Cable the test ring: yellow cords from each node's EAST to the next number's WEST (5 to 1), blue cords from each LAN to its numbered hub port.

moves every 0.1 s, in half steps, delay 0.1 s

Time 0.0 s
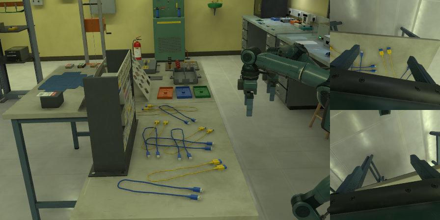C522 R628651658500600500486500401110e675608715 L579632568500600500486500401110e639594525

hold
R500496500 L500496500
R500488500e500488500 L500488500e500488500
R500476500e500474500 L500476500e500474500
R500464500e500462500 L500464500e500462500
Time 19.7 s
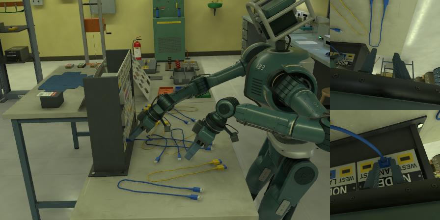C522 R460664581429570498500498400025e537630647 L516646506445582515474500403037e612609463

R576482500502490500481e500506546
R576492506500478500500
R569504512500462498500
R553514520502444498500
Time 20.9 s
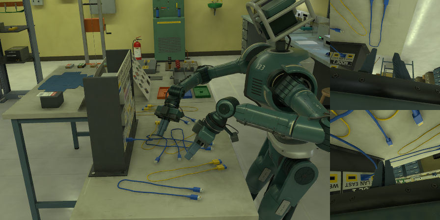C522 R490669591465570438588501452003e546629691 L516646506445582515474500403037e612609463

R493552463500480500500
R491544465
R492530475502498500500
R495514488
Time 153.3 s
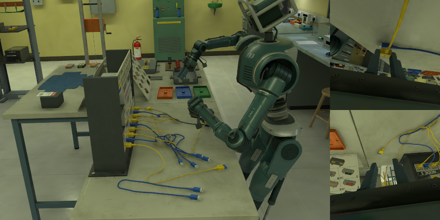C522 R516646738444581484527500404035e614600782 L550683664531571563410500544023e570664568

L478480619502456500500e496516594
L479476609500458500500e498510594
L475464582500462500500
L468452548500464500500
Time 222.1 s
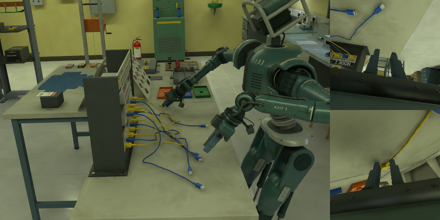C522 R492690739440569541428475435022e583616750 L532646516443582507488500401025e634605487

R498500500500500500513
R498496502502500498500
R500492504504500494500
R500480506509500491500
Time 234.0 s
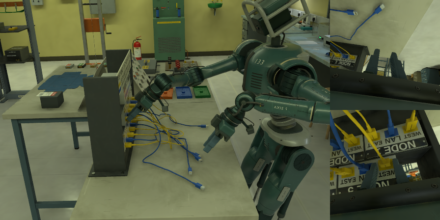C522 R457645589430571499501499400035e531621654 L532646516443582507488500401025e634605487

R502496500
R508490499
R522480500
R540476499
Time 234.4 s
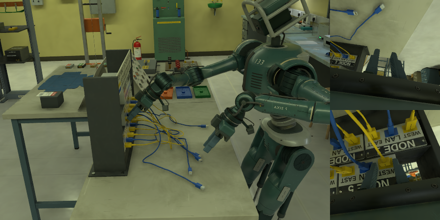C522 R458644589430571499501499400035e531620655 L532646516443582507488500401025e634605487

R562478499500496500500
R581484497500490498491
R587496493502478496500
R585512489502464494500e498524546
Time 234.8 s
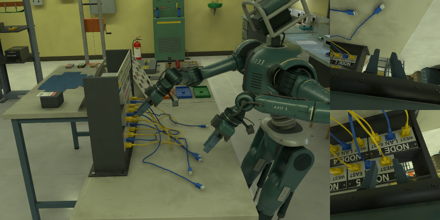C522 R470639588430571496504499400033e530623659 L532646516443582507488500401025e634605487

R575526486503446490500
R568536483505432488500
R562538483505426488500
R562540483507424489500
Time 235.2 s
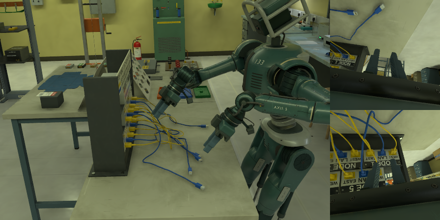C522 R486644586439575474540500408026e530628670 L532646516443582507488500401025e634605487

R563538485507424491500
R563538487509426491500
R563538489511426493500
R565538491510424495500
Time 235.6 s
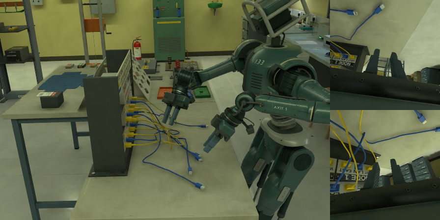C522 R500652583466581452582500443026e532633680 L532646516443582507488500401025e634605487

R565538493510424495500
R565538495512424497500
R563538495512424499500
R562538497510426501500
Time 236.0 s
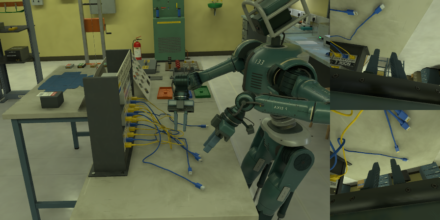C522 R514660582497585448600500494026e532634681 L532646516443582507488500401025e634605487

R556546499510432503500e500500478
R546554500510442503500
R532562499506458502500
R522566502504472500500
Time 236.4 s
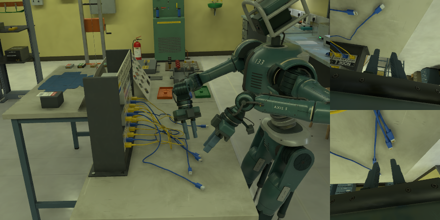C522 R525669581519589459591501543026e532634676 L532646516443582507488500401025e634605487

R510554501
R502536500
R498518500500500502500
hold
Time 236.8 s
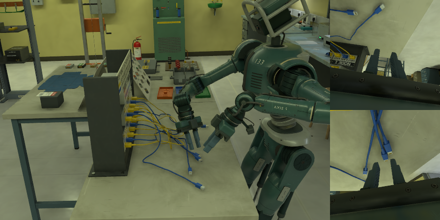C522 R528681581524590463584500553026e534639675 L532646516443582507488500401025e634605487

hold
hold
R504506494500500500493
R509512487498500498500
R516520477
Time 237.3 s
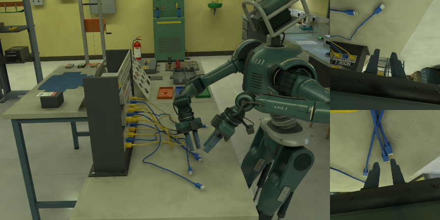C522 R528682581523590463584501554021e535639674 L532646516443582507488500401025e634605487

R518526471496500498500
R516530475
R511528483
R505520490
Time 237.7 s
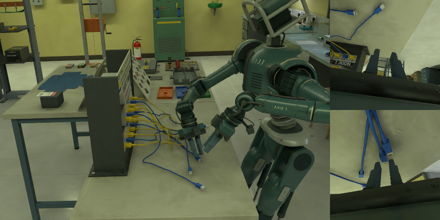C522 R532687576525589461584500554019e537642671 L532646516443582507488500401025e634605487

R502512496
R502506498
R500502498
R494500498498502500500
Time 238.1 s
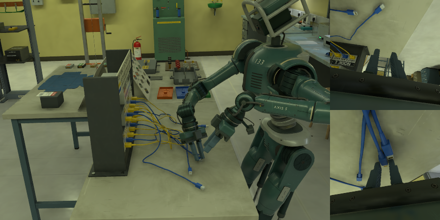C522 R533690575525589461584500554019e537644669 L532646516443582507488500401025e634605487

R489500493498506500500
R485500493500508500500
R487500493500506500500
R488500501500504500500
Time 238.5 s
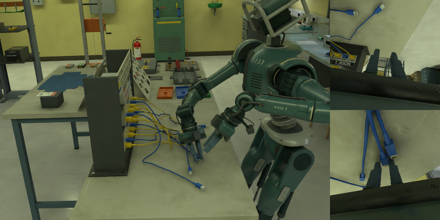C522 R531690574524588460586500551019e538644669 L532646516443582507488500401025e634605487

R489500511
R491500517
R493500515
R495500510
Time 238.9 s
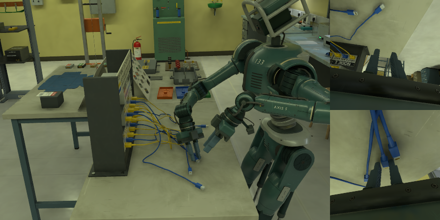C522 R528690575523588459587500549019e537643670 L532646516443582507488500401025e634605487

hold
hold
R500500500500500500481
hold
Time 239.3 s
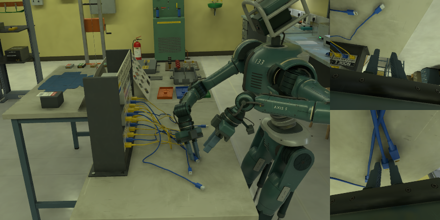C522 R528690576523588459587500549018e537644671 L532646516443582507488500401025e634605487

hold
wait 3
R500490500
R500480500
R500460500
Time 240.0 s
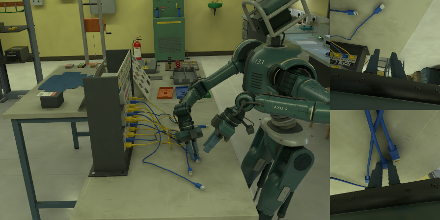C522 R528690576523588459587500549013e537643671 L532646516443582507488500401025e634605487

R500440500
R498414500e478458500
R496400500500504498500
R488398501500514498500
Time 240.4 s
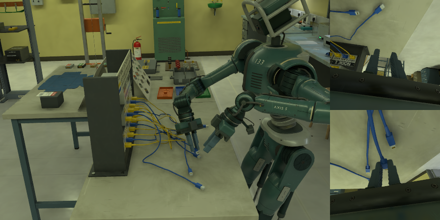C522 R528680577523588459587500549013e534638671 L532646516443582507488500401025e634605487

R479408506500526500500
R465424511498540500500
R455440514498552500500
R446452518498560500500
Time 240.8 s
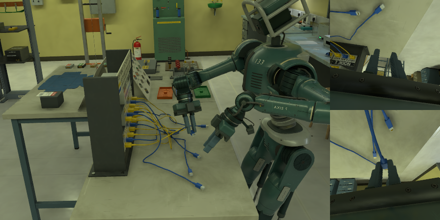C522 R523658578515588455595500532013e530630673 L532646516443582507488500401025e634605487

R444456520498564500500
R442458519496566500500
R442458521498568502500
R442458523498568502500
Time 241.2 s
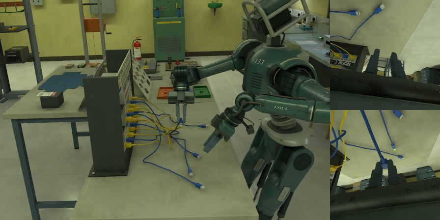C522 R512648582494587451599500487013e529626678 L532646516443582507488500401025e634605487

R444456524498566502500
R444458526498566502500e492470495
R444458526498566502500e491462487
R446458526498566502500
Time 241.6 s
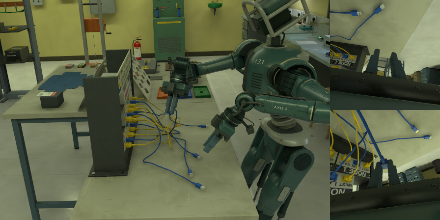C522 R499639587470586459581500442013e528620678 L532647516443582507488500401025e634605487

R446458528498568502500
R445458530500568504500
R447458530500566504500
R448460528500560504500
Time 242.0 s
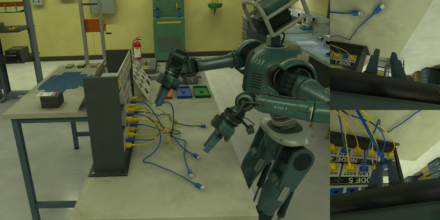C522 R487630592453585477544500410013e526613673 L532646516443582507488500401025e634605487

R446466524500554504500
R442480519500540502500
R441492513500526502500
R441502507500514502500
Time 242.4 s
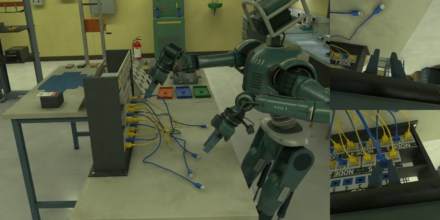C522 R476623597447584497506501400013e527606665 L532646516443582507488500401025e634605487

R450508504
R464508501
R476504500
hold
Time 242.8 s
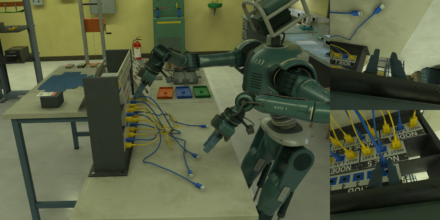C522 R465625598446584501500501400013e527604661 L532646516443582507488500401025e634605487

hold
hold
hold
hold
R492502501498500500500
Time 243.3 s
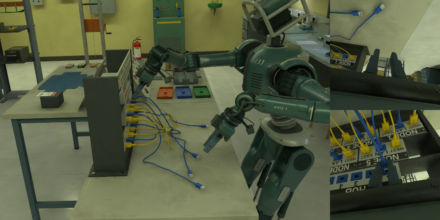C522 R464625598446584500500501400013e527604660 L532646516443582507488500401025e634605487

R486502501496500500500
R486502501
R488500499
R488498499
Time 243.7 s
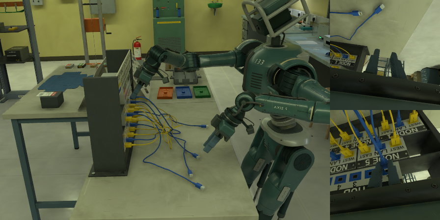C522 R461625598446584499500499400013e527604660 L532646516443582507488500401025e634605487

R488498501
R484500501
R480502500
R478504500
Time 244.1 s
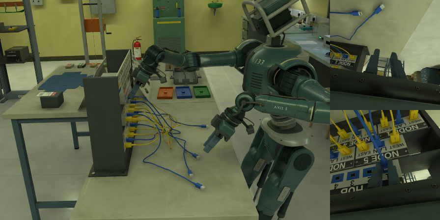C522 R459625598446584499500499400013e528603658 L532646516443582507488500401025e634605487

R478506500
R478506502
R478506502
hold
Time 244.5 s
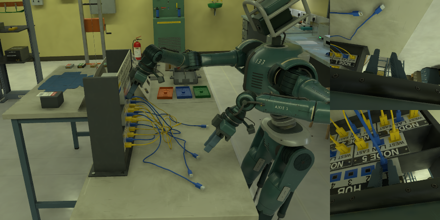C522 R457625598447585499500499400013e528602656 L533646516443582507488500401025e634605487

R484506501
R490504501
R494502502
R496502502
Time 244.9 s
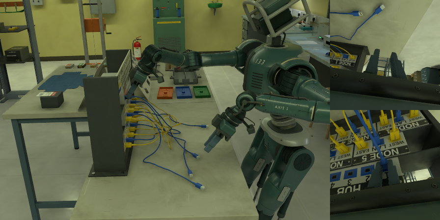C522 R457625598447585499500499400013e528602656 L532646516443582507488500401025e634605487

hold
hold
R498502500
R498500500500500502512
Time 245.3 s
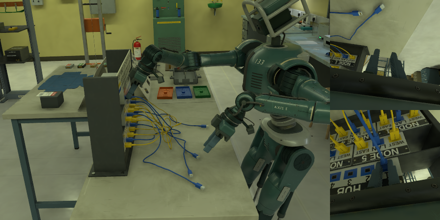C522 R457625598446584499500499400013e528602657 L532646516443582507488500401025e634605487

R500500500
hold
hold
hold
R502496500
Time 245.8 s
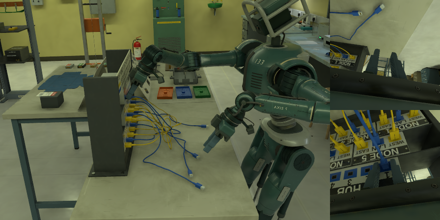C522 R457625598446584499500499400025e528602657 L532646516443582507488500401025e634605487

R508488501e498486506
R524478500e497490514
R542474499e496498522
R567480495500496498500e496510530
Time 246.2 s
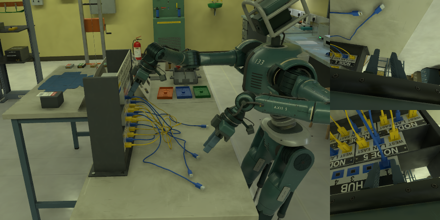C522 R460622598445584499500499400025e528601659 L532647516443582507488500401025e634605487

R583488491500488498481e493514534
R588504483502472500500e495524538 Le502500500
R584518475502456500500e495530538
R573536464500440498500
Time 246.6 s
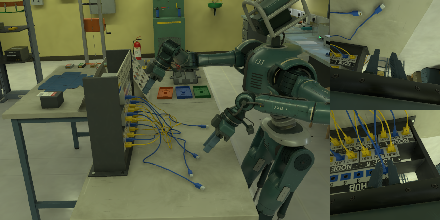C522 R477620596446583492514500401009e526604666 L532646516443582507488500401025e634605487

R564546457500428498500
R560548457502422500500
R560550457502420500500
R562550457500420498500
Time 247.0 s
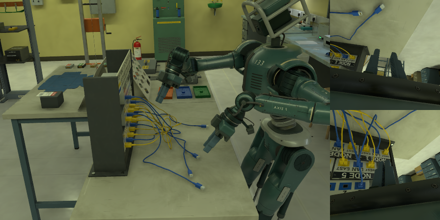C522 R491629588457584466562501422003e526613673 L532646516443582507488500401025e634606487

R562550457500420498500
R564548459500420500500
R563548461500422500500
R559554461500426500500e507522487
